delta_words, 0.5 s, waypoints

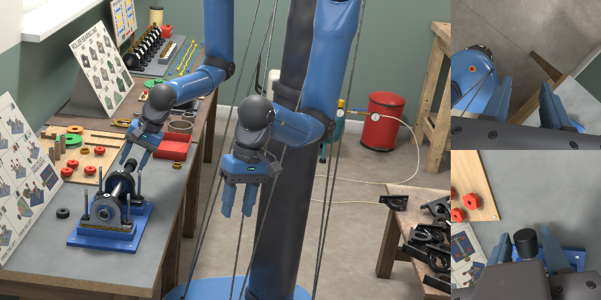R -197 755 1525, -34 94 2, 93 35 -8, 44. L 86 653 1134, -8 99 -11, -90 -12 -42, 40. Base. Camera 832, 4 41 91, 100 -9 0

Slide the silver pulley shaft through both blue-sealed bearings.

R down 1 near 1 tipaway 0 close 40 L left 1 down 1 near 1 tipaway 0
